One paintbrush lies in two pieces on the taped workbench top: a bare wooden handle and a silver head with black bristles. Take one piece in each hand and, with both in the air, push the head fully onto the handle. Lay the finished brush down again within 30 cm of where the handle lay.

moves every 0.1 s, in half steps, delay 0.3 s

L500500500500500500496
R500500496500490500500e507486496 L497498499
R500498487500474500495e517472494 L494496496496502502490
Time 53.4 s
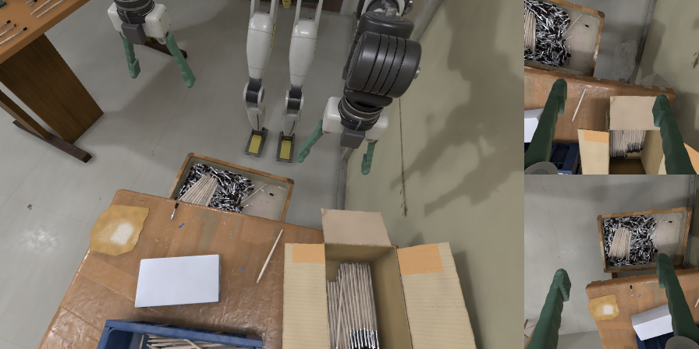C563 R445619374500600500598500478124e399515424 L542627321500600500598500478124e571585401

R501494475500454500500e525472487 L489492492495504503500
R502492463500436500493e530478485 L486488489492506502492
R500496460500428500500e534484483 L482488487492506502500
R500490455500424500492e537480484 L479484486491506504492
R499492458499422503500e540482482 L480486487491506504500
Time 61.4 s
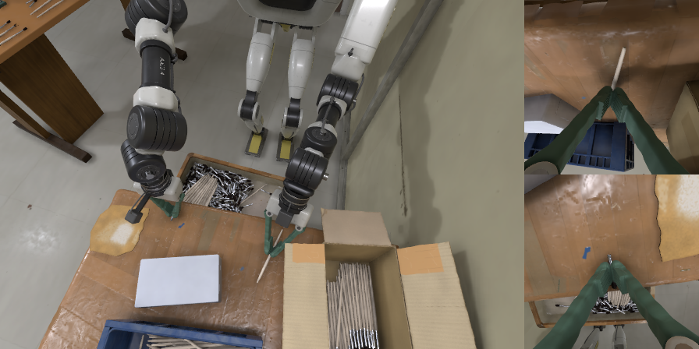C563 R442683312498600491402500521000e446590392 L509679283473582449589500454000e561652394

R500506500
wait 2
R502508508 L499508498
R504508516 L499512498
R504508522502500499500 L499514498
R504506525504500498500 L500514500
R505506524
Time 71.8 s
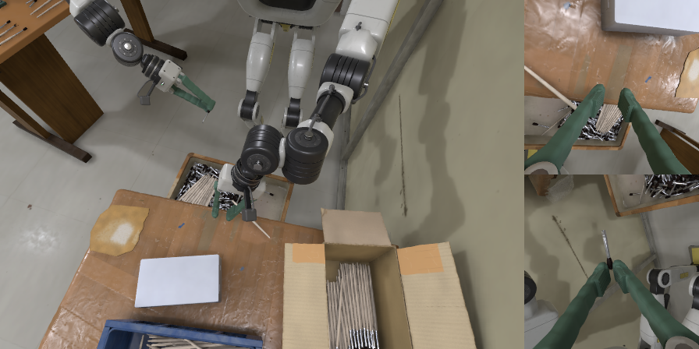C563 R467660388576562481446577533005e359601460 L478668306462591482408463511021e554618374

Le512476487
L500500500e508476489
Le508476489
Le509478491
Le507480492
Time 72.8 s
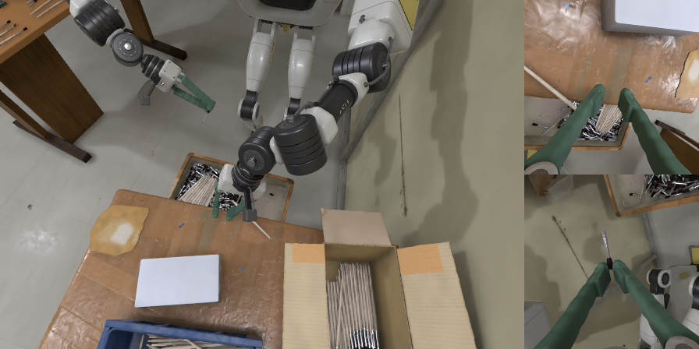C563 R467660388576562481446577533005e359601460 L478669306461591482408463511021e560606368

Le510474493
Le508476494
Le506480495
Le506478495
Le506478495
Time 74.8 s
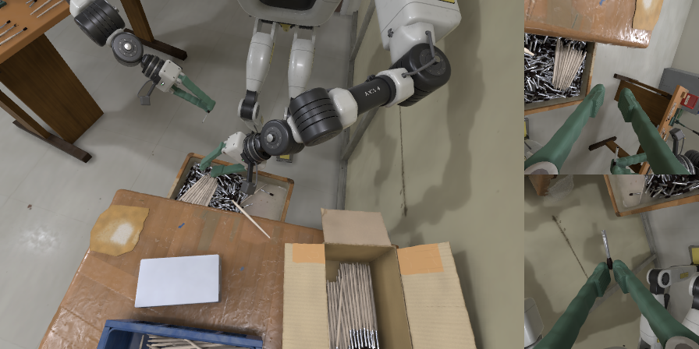C563 R467660388576562481446577533005e359601460 L468659338428568515434427516021e588606363

L496492614530526514500
L485504581519518511500
L478512545509508504500
L481510521
L492506506
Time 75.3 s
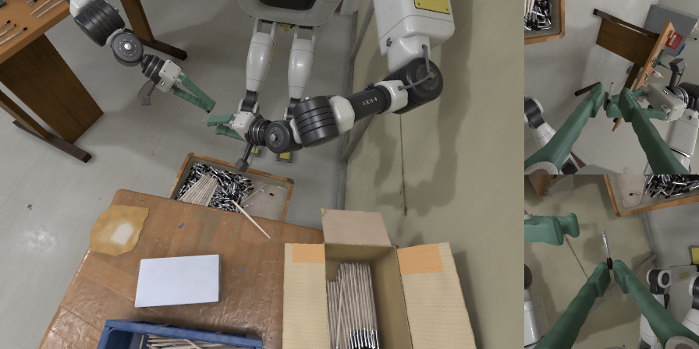C563 R467660388576562481446577533005e359601460 L470655371429547552450414508021e591617366

hold
hold
L493508508498502501500
L485516514496502502497
L482518518498502501500
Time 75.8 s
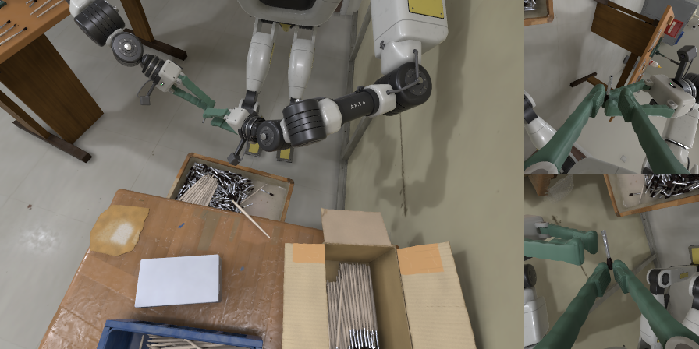C563 R467660388576562481446577533005e359601460 L467657377430543557451413506021e588620367

L485514514498502501493
L486510512
L487508511
hold
hold
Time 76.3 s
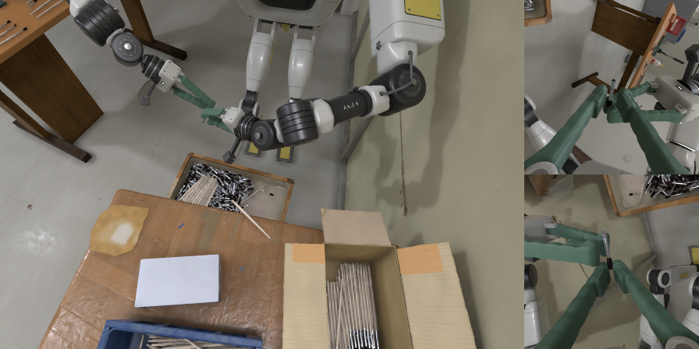C563 R467660388576562481446577533005e359601460 L463660380430543557452412508014e585622368

hold
L500500500500500500486
hold
hold
hold
hold
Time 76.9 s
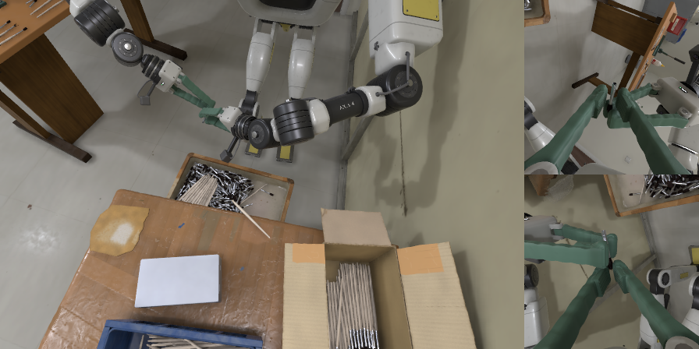C563 R467660388576562481446577533005e359601460 L462661382430543557452412509013e584623368

hold
R500500500500500500516
hold
hold
hold
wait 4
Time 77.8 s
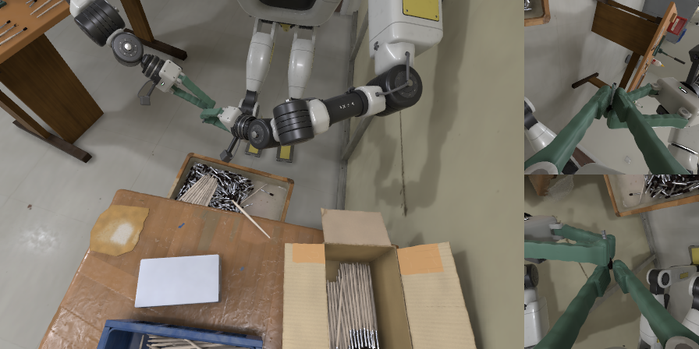C563 R467660388576562480446577533007e359601460 L462662382430543557452412508003e584623368

R493494504
R482484509
R465470515
R450458521
R445462496496494509500
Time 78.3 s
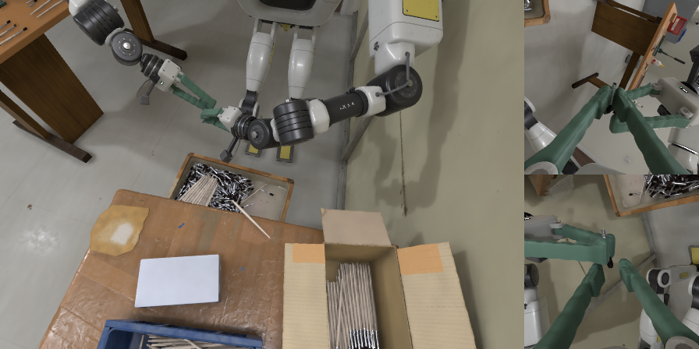C563 R466659389576562480446577533022e359601461 L462662382430543557452412509003e584623368

R446482451490484521500e508470453
R456504408486474530500e527472402 L501502502
R465518386482470536500 L501502506
R477526382481470538500 L502500517
R487530386480470541500 L504500527
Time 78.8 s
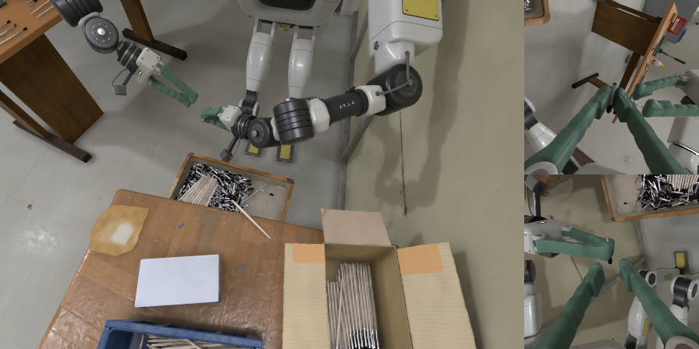C563 R453652384571568482437573525022e357594464 L462662382430544557452413509003e584623368

R504530391479468544500 L506498530
R520530401478468545500e586460385 L506500530
R536532411477468543500e594460393 L506500530
R549532419479468542500 L505498533
R563530426477468543500 L504500530
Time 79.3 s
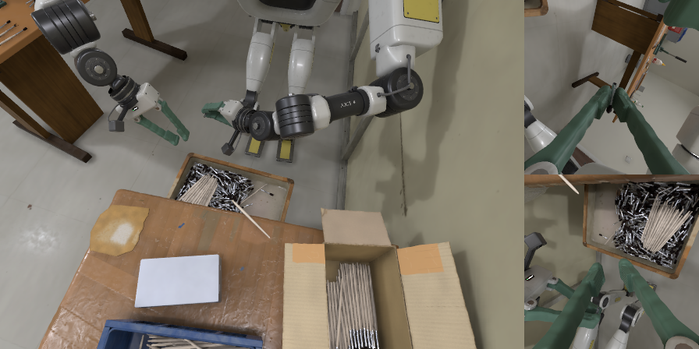C563 R449659355549586487413548492022e372587431 L463662388430544557452413509003e586625369

R573532432477468543500 L504500522
R582532436477468543500 L504500512
R589532440477468543500 L501500506
R572524455481476534500
R538512479490488516500e556508478
